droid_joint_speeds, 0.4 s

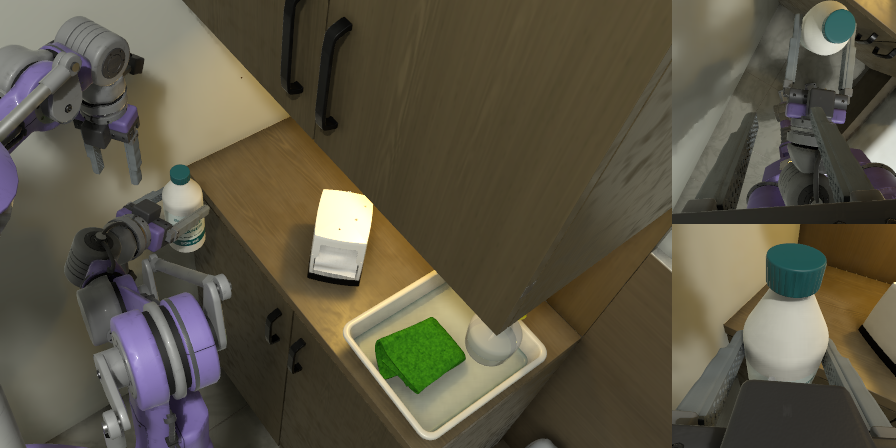R joints -36 1 133 -68 58 81, 437 -60 992, 84 -33 -43, -36 -93 0, 67. L joints -24 -1 75 -4 83 -164, 369 17 1139, 1 1 -100, -14 -99 -1, 50. Torso joints 291. Camera -316 -321 2038, 59 0 -81, 13 -99 10

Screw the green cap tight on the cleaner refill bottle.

[0.71, -0.02, -0.21, 0.30, -0.76, -0.48, 0.32, 0.05, -0.09, -0.03, 0.01, 0.00, -0.05, 0.37, 0.000]
